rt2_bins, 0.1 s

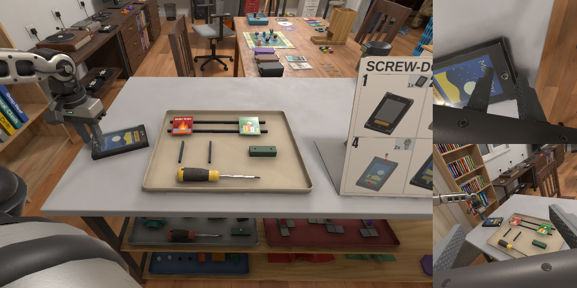R 375 -107 440, 24 96 -15, 97 -25 -5, 110. L 281 580 37, 0 0 -100, -43 90 0, 30. Base. Head 34 43. Camera 108 47 431, 60 41 -68, 57 -82 0

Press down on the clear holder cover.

0 128 128 128 128 128 128 0 127 126 136 129 128 131 186 128 128 128 128 128
